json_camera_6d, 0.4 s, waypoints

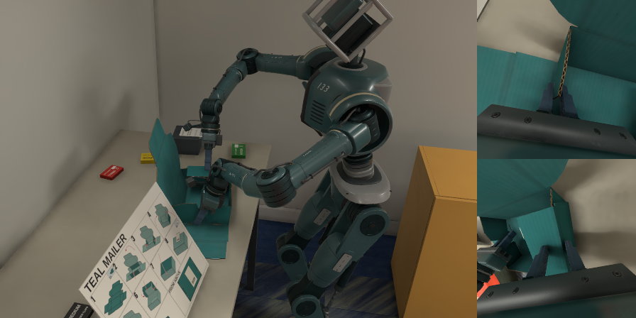R -109 25 1764, -7 99 12, -1 -12 99, 34. L -132 195 1613, -43 79 44, -2 -50 87, 14. Base. Camera 986, 3 -87 -49
{"right": {"position": [-0.109, 0.025, 1.764], "rotation": [-0.998, -0.066, -0.018, -0.010, -0.124, 0.992], "gripper": 0.034}, "left": {"position": [-0.132, 0.195, 1.613], "rotation": [-0.901, -0.368, -0.229, -0.018, -0.496, 0.868], "gripper": 0.014}, "base": [0.000, 0.000, 0.000]}

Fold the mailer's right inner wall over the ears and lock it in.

{"right": {"position": [-0.109, 0.028, 1.767], "rotation": [-0.998, -0.065, -0.022, -0.013, -0.135, 0.991], "gripper": 0.033}, "left": {"position": [-0.132, 0.197, 1.610], "rotation": [-0.901, -0.384, -0.201, 0.017, -0.495, 0.869], "gripper": 0.000}, "base": [0.000, 0.000, 0.000]}
